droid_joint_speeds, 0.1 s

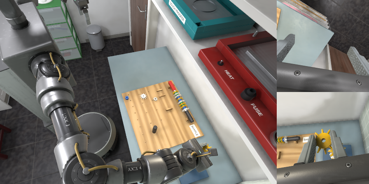R joints 57 99 -79 85 -15 7 -87, 481 -762 337, 80 -11 -59, -13 -99 0, 30. L joints 150 28 -119 137 -53 37 -162, 349 190 493, 0 0 -100, 0 100 0, 110. Torso joints 928. Base. Camera 144 -731 1017, 30 46 -83, 84 -54 1

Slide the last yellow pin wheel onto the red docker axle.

[-0.04, -0.03, -0.03, -0.23, 0.06, 0.19, 0.00, 1.00, 0.01, 0.02, 0.00, 0.02, 0.00, 0.00, 0.00, 0.00, 0.000, 0.000, 0.000, 0.00]
